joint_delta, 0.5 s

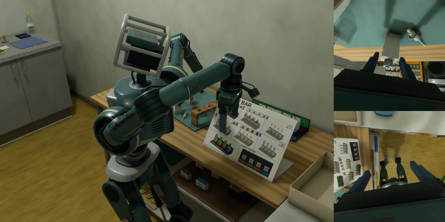R joints 134 18 -102 84 -49 98 -117, 413 -49 446, 0 0 -100, 0 -100 0, 110. L joints 46 122 -118 88 117 -70 -17, -118 587 86, -52 -39 -76, 60 -80 0, 56. Torso joints 439. Base. Camera 730 -1022 1073, -43 75 -50, 88 48 -4

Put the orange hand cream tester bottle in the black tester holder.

L507494479500501517499500
